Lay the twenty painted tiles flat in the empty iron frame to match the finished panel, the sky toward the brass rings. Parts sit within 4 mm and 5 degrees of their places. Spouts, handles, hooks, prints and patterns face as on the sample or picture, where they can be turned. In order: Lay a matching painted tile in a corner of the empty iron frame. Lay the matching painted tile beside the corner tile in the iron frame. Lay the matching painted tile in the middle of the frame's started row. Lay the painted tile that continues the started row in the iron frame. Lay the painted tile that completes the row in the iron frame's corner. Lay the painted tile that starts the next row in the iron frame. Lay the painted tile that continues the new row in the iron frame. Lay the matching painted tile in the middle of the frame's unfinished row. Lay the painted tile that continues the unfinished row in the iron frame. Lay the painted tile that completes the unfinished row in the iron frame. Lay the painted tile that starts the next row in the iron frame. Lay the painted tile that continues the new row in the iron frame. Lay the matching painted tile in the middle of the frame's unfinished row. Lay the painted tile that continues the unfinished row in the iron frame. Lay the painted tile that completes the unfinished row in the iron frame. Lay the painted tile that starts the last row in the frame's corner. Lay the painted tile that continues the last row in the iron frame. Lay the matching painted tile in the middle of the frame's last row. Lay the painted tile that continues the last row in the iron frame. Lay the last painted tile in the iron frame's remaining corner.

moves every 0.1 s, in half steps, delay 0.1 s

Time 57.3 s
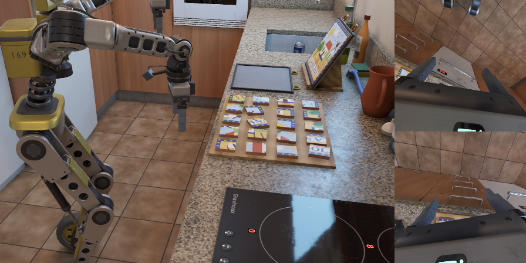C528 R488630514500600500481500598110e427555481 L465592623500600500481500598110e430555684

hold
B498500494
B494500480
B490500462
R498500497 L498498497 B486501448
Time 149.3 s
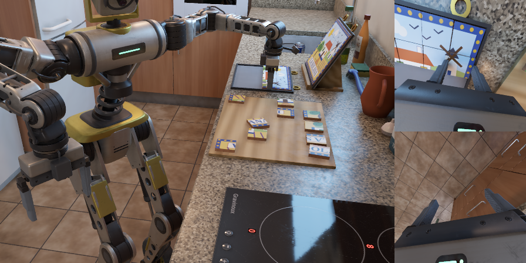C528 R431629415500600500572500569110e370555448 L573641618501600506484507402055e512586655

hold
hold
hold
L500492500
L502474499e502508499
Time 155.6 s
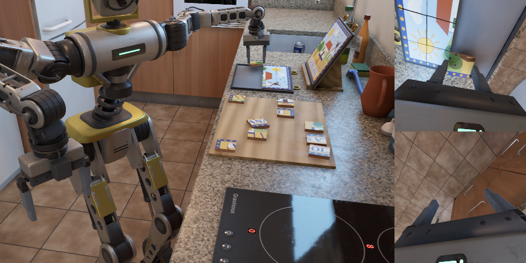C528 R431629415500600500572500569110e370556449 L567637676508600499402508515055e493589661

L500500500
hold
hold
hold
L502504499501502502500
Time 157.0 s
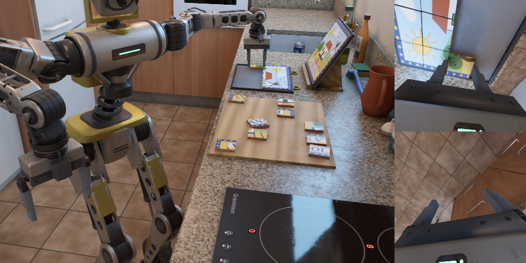C528 R431629415500600500572500569110e370556449 L568641677507600499402507517055e494589661

hold
L500500500500500500500
hold
L500490500
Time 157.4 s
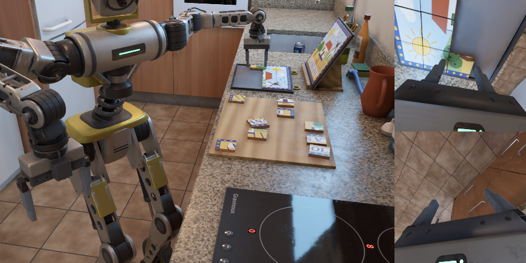C528 R431629415500600500572500569110e370556449 L568641677507600499402507517067e494589661

L500474500
L503466486500496500500
L506470462500488500500e503494501
L512476432499480503500e503502498
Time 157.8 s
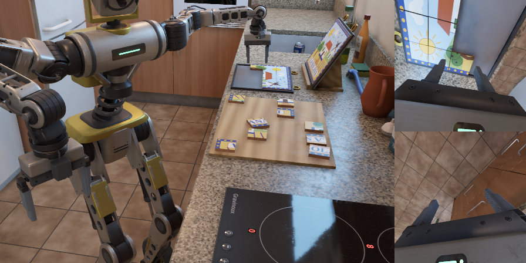C528 R431629415500600500572500569110e370556449 L568636675507600500401507515067e494588661

L518482400499470503500e512502497
L522490380499464503500e527500494
L522496373499462503500e535502491
L522498370498460501500
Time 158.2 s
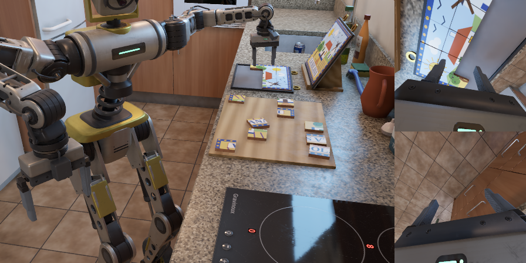C528 R431629415500600500572500569110e370555448 L572632652505600501400505492067e497588660

L524500369498460501500
L524500369498460501500
L522500370498460501500e574494468
L522500370498460501500e579496460
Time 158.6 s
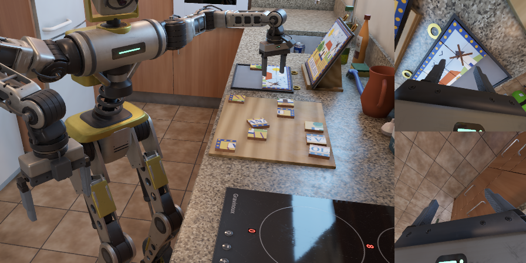C528 R431630415500600500572500569110e370555448 L577632622504600502407505462067e510586656

L522500370498460501500e583496448
L522500370498460501500
L522500370498460501500
L522502370498462501500
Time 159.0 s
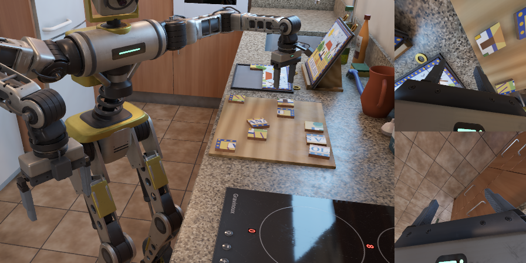C528 R431629415500600500572500569110e370555449 L582632594502600503423503437067e528585645

L524502369497462499500
L524504369497460499500
L522506370498460501500
L522508370497462499500e549492393
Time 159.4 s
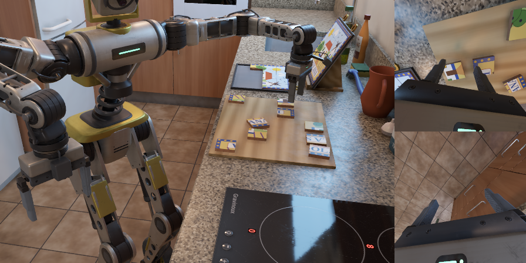C528 R431629415500600500572500569110e370555448 L587633564501600502445502417067e544583626

L522510370497462499500
L521510383497464499500
L518512400497470499500
L513508429497478499500
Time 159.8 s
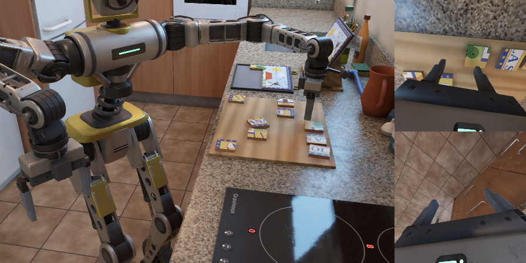C528 R431630415500600500572500569110e370555449 L591635537500600501470501405067e554582601

L508506461499488498500
L504502485
hold
L500500500500500500500
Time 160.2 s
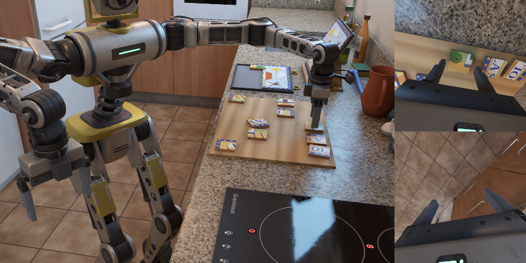C528 R431629415500600500572500569110e370555449 L593636529500600500478500402067e555582591

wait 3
L503510501
L504520499
L503520501
L501514502
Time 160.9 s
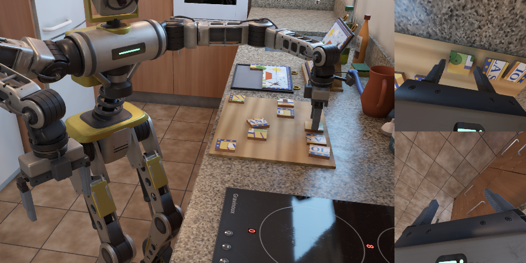C528 R431629415500600500572500569110e370555449 L593639529500600500478500402067e555583590

L500508500
hold
L500500500
hold
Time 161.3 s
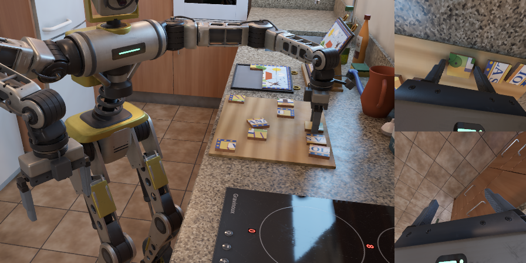C528 R431629415500600500572500569110e370555449 L594641529500600500478500402067e555584590

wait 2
L500500500498500501481
hold
L500500500
hold
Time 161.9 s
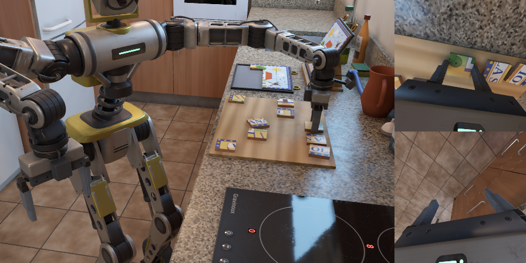C528 R431629415500600500572500569110e370555449 L594640530500600500478500402055e555584591

L500492500
L500478500
L498470504499500498504
L497472514
L492478539
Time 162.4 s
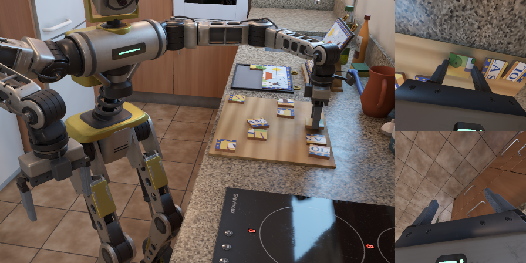C528 R431630415500600500572500569110e370555449 L593637530500600499478499402055e555583591

L484486573503498501500
L478492601
L475494615503500501500
L474496620503500501500
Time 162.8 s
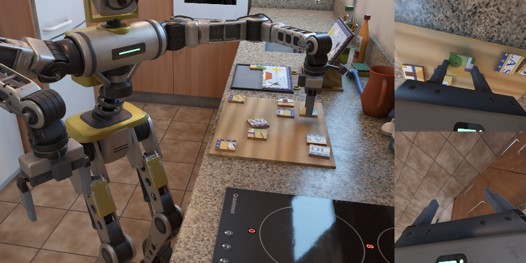C528 R431629415500600500572500569110e370555448 L590633545501600500479501402055e553582606

L473498623503498501500
L473500623503498501500
L473502623503498501500
L472502621504498502500
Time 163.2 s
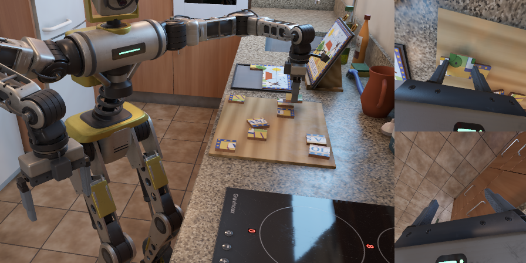C528 R431629415500600500572500569110e370555448 L585633572501600502480502402055e542583629

L472500621
Re500500500 L473498623503498501500e424512567
L473500623e422516559
L474502620503500501500e422510552
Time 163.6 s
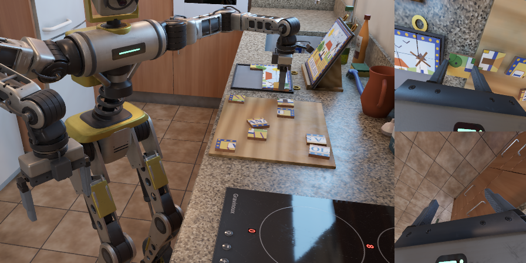C528 R431629415500600500572500569110e370555448 L579633599501600504481504402055e526585646

L472502621504498499500e421508543
L472504621504498499500e423506536
L474508620e428506529
L475508622504498499500e433504522
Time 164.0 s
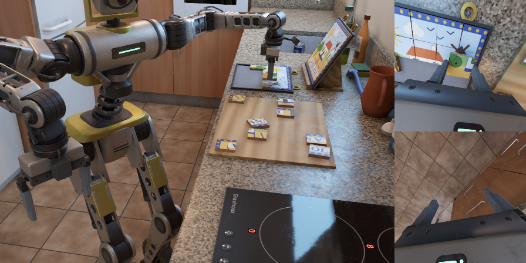C528 R431629415500600500572500569110e370555448 L573633626501600506482506402055e509587656

L474510620e443504516
L475510610503498501500
L480510593
L486508567
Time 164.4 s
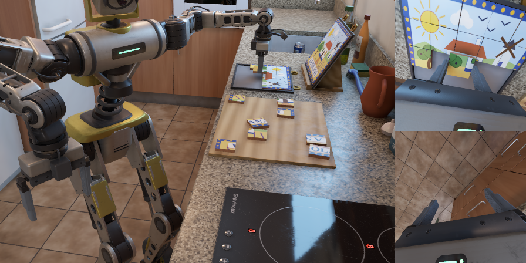C528 R431629415500600500572500569110e370555448 L567636653501600507483507402055e496588660

L493506536502500499500
L497502514
L499500506
hold
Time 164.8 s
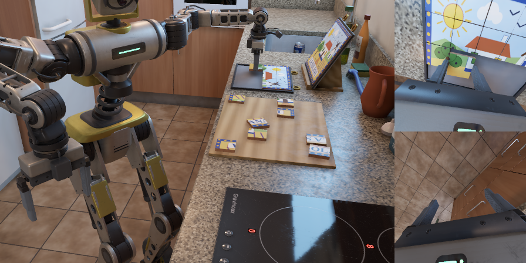C528 R431629415500600500572500569110e370555448 L565637662501600508483508402055e492587661

hold
hold
hold
L503502498501500502500
L505504497
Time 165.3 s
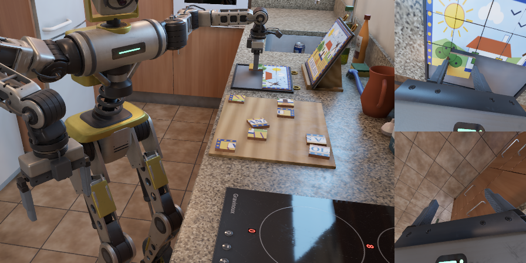C528 R431629415500600500572500569110e370555448 L565637663501600508483508402055e492587661

L503506498
L500508500
L499512498e500508500
L500514500e497512499
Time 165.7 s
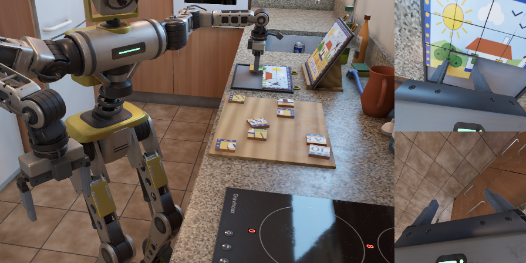C528 R431629415500600500572500569110e370555448 L565639662500600509483509402055e493587661

L503512501
L504508502500498500500
L504504502
hold
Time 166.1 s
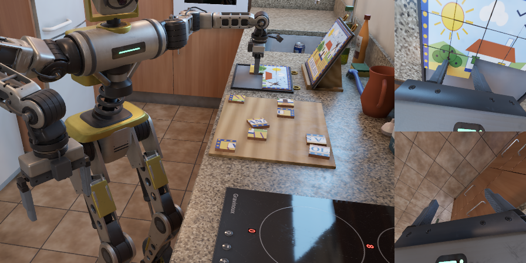C528 R431629415500600500572500569110e370555448 L566641662500600509484509402055e494588661

hold
L500500500500500500512
hold
L500498500
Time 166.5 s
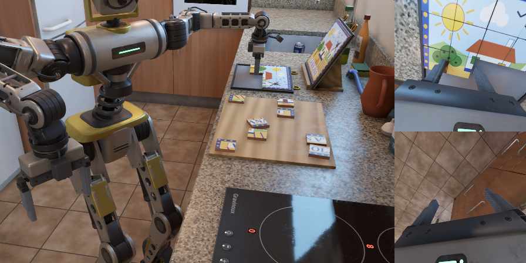C528 R431629415500600500572500569110e370555448 L566641663500600509484509402067e494588661

L500482500
L501468494
L502466474
L507472450
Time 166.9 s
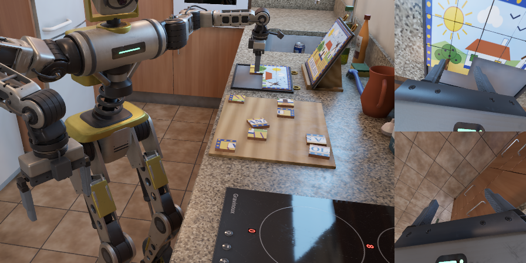C528 R431629415500600500572500569110e370555448 L566637661500600509484509402067e494587661

L515478418497500499500e526500495
L519486391496498501500e539506491
L519492377496498501500e549502487
L520496374e556500482
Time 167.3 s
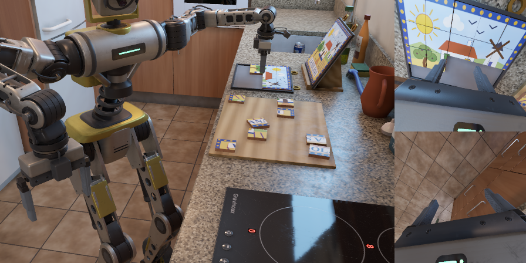C528 R431629415500600500572500569110e370555449 L570632641501600507485507401067e500587659

L520500374496500501500e566498476
L520504374496498501500e569494471
L520508374496498501500e572492464
L522508373496498501500e576494455
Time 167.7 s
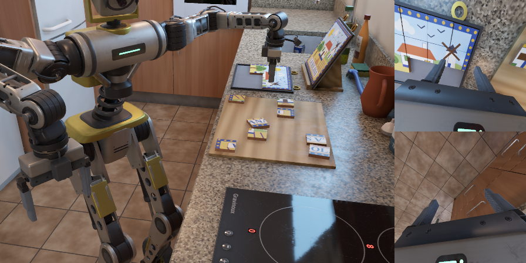C528 R431630415500600500572500569110e370556449 L574633613500600505486505401067e514586654

L520510374496498501500
L520510379496498501500
L517512395496500501500
L511510416496500501500
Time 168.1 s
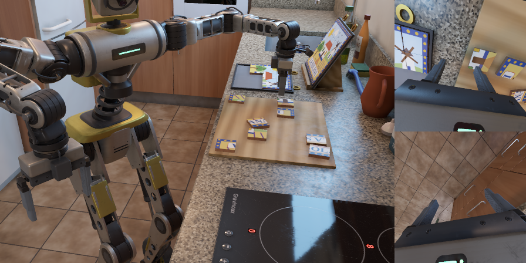C528 R431629415500600500572500569110e370555449 L578635586500600502487502401067e531584642

L508506447
L505504475
L502502492499500498500
hold
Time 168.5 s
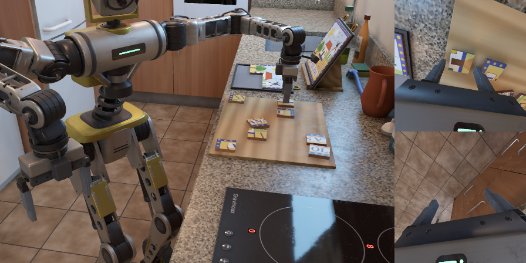C528 R431629415500600500572500569110e370555449 L580636576499600500487500401067e538584635

L501500502
hold
hold
hold
hold
